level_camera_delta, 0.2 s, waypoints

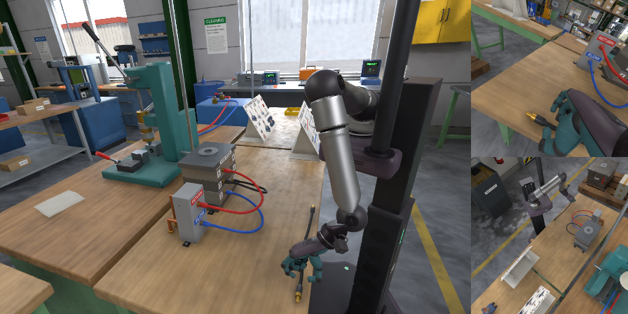R 151 631 495, -9 96 -27, -94 1 34, 19, tips 17 23 106, 17 70 108, 7 43 74, -10 41 66, -21 39 59. Base. Camera 664, -3 42 91, 100 6 0

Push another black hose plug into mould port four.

R501520506501502501493t500504500i500495500m500500499r500500500l500500500
